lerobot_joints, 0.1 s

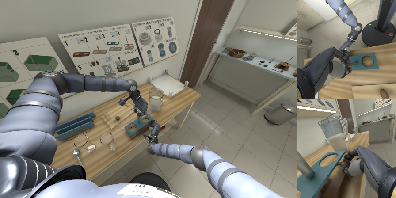R joints 38 -3 -114 49 -38 -69 -172, 529 79 32, 66 56 -50, 73 -63 26, 14, tips 17 32 124, 23 61 126, 7 61 125, -10 40 66, -21 39 60. L joints 87 39 -110 94 101 -58 -57, 490 164 212, 10 32 -94, 26 90 34, 12, tips 17 -32 124, 24 -58 125, 6 -61 125, -10 -43 56, -22 -42 51. Torso joints 919. Base. Head 11 48. Camera 124 16 779, 66 13 -74, 20 -98 0
{"right_j1.pos": 38.1, "right_j2.pos": -3.1, "right_j3.pos": -113.6, "right_j4.pos": 49.4, "right_j5.pos": -37.5, "right_j6.pos": -69.5, "right_j7.pos": -171.7, "right_grip.pos": 14, "right_thumb_x.pos": 16.6, "right_thumb_y.pos": 32.5, "right_thumb_z.pos": 124.0, "right_index_x.pos": 23.4, "right_index_y.pos": 61.2, "right_index_z.pos": 125.5, "right_middle_x.pos": 7.1, "right_middle_y.pos": 60.9, "right_middle_z.pos": 125.0, "right_ring_x.pos": -9.7, "right_ring_y.pos": 39.9, "right_ring_z.pos": 65.9, "right_little_x.pos": -21.4, "right_little_y.pos": 38.9, "right_little_z.pos": 59.6, "left_j1.pos": 86.7, "left_j2.pos": 39.0, "left_j3.pos": -110.1, "left_j4.pos": 93.9, "left_j5.pos": 100.8, "left_j6.pos": -57.5, "left_j7.pos": -57.0, "left_grip.pos": 13, "left_thumb_x.pos": 16.6, "left_thumb_y.pos": -32.0, "left_thumb_z.pos": 124.0, "left_index_x.pos": 23.7, "left_index_y.pos": -58.2, "left_index_z.pos": 124.9, "left_middle_x.pos": 5.7, "left_middle_y.pos": -60.5, "left_middle_z.pos": 125.2, "left_ring_x.pos": -9.6, "left_ring_y.pos": -42.5, "left_ring_z.pos": 55.9, "left_little_x.pos": -21.9, "left_little_y.pos": -42.0, "left_little_z.pos": 50.8, "t1.pos": 918.6, "forward.pos": 0.0, "left.pos": 0.0, "turn_left.pos": 0.0, "pan.pos": 11.4, "tilt.pos": 47.8}

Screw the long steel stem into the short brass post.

{"right_j1.pos": 37.6, "right_j2.pos": -3.5, "right_j3.pos": -113.9, "right_j4.pos": 47.7, "right_j5.pos": -37.2, "right_j6.pos": -68.1, "right_j7.pos": -171.3, "right_grip.pos": 17, "right_thumb_x.pos": 5.2, "right_thumb_y.pos": 28.6, "right_thumb_z.pos": 123.6, "right_index_x.pos": 23.4, "right_index_y.pos": 61.4, "right_index_z.pos": 125.6, "right_middle_x.pos": 5.1, "right_middle_y.pos": 56.9, "right_middle_z.pos": 124.0, "right_ring_x.pos": -9.8, "right_ring_y.pos": 40.1, "right_ring_z.pos": 65.9, "right_little_x.pos": -21.0, "right_little_y.pos": 39.0, "right_little_z.pos": 59.5, "left_j1.pos": 86.3, "left_j2.pos": 38.4, "left_j3.pos": -109.4, "left_j4.pos": 92.3, "left_j5.pos": 102.4, "left_j6.pos": -59.1, "left_j7.pos": -61.3, "left_grip.pos": 14, "left_thumb_x.pos": 15.6, "left_thumb_y.pos": -30.5, "left_thumb_z.pos": 124.0, "left_index_x.pos": 23.8, "left_index_y.pos": -59.8, "left_index_z.pos": 125.0, "left_middle_x.pos": 5.7, "left_middle_y.pos": -62.6, "left_middle_z.pos": 125.2, "left_ring_x.pos": -10.1, "left_ring_y.pos": -42.1, "left_ring_z.pos": 56.1, "left_little_x.pos": -21.4, "left_little_y.pos": -41.2, "left_little_z.pos": 51.3, "t1.pos": 917.8, "forward.pos": 0.0, "left.pos": 0.0, "turn_left.pos": 0.0, "pan.pos": 11.4, "tilt.pos": 47.8}
